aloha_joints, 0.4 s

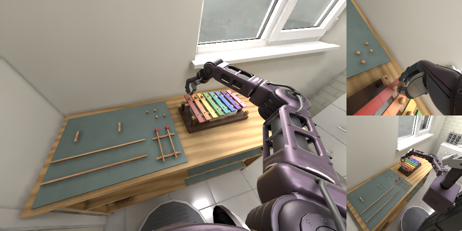R joints 85 49 -81 77 82 -57 6, 625 -233 164, 1 0 -100, 92 39 1, 10, tips 13 29 104, 20 51 105, 5 51 105, -8 35 49, -18 35 44. Torso joints 612. Base. Head -13 47. Camera 129 -20 552, 66 -15 -73, -22 -97 0
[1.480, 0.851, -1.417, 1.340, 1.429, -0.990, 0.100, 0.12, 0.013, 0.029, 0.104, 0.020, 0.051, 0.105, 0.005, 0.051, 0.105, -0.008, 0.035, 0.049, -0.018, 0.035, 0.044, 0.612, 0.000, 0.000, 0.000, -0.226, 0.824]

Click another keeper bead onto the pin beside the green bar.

[1.460, 0.922, -1.341, 1.127, 1.549, -1.027, -0.171, 0.00, 0.014, 0.036, 0.102, 0.019, 0.048, 0.104, 0.005, 0.049, 0.104, -0.008, 0.035, 0.049, -0.018, 0.035, 0.044, 0.612, 0.000, 0.000, 0.000, -0.225, 0.824]
